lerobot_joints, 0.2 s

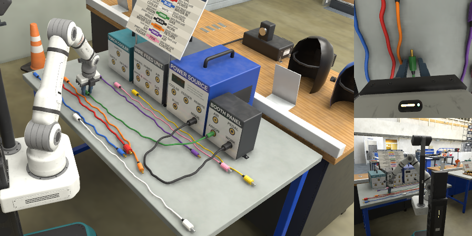R joints -59 33 105 19 35 -67, 312 499 14, -9 22 -97, 93 37 0, 28. Torso joints 459. Base. Camera 35 -1289 1162, 33 74 -59, 93 -36 7
{"j1.pos": -59.0, "j2.pos": 33.5, "j3.pos": 104.9, "j4.pos": 18.7, "j5.pos": 34.9, "j6.pos": -67.2, "grip.pos": 26, "t1.pos": 459.4, "forward.pos": 0.0, "left.pos": 0.0, "turn_left.pos": 0.0}

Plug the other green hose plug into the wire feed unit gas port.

{"j1.pos": -56.2, "j2.pos": 32.6, "j3.pos": 108.5, "j4.pos": 35.4, "j5.pos": 31.4, "j6.pos": -84.4, "grip.pos": 26, "t1.pos": 459.2, "forward.pos": 0.0, "left.pos": 0.0, "turn_left.pos": 0.0}
